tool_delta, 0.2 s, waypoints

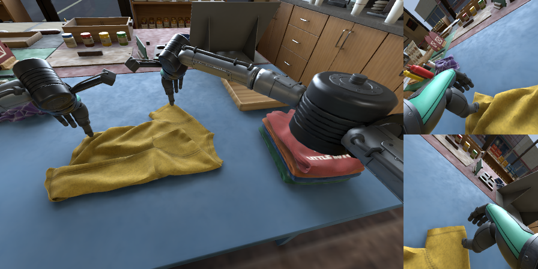R -102 334 518, -1 100 7, -27 -7 96, 45, tips 15 17 124, 21 77 125, 4 77 125, -13 77 121, -28 79 109. L -318 337 357, -4 100 5, 63 6 -78, 39, tips 14 -20 124, 21 -74 126, 4 -74 125, -13 -75 122, -27 -77 109. Base. Head -6 30. Camera 379, 2 71 71, 100 -3 0

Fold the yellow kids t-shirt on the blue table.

R500500507500500500499t500500500m500500500r500500500l500500500 L500500506500500500500t500499500i500500500m500500500r500500500l500500500 B500500500 E500499
